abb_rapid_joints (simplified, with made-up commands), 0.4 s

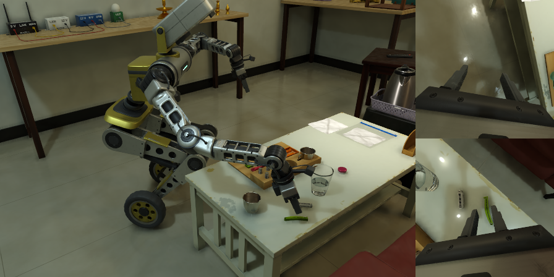R joints 51 43 -28 47 57 -71 -23, 596 -479 54, 39 7 -92, 16 -99 0, 30. L joints 61 91 -63 136 75 -75 -119, 355 330 173, 34 0 -94, 23 -97 8, 74. Torso joints 21. Base. Camera 491 -1382 780, -18 86 -47, 98 19 -3
T_ROB_R: MoveAbsJ [51.1,43.0,-28.3,47.2,57.4,-70.6,-22.8], v10, fine, tool0;
T_ROB_R: g_MoveTo 29.6;
T_ROB_L: MoveAbsJ [61.3,90.7,-62.7,135.8,74.6,-74.7,-118.7], v10, fine, tool0;
T_ROB_L: g_MoveTo 73.8;
Set_torso [20.5];
Set_base [0.0,0.0,0.0];

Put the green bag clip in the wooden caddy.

T_ROB_R: MoveAbsJ [50.7,42.9,-28.2,47.3,57.2,-69.9,-22.5], v10, fine, tool0;
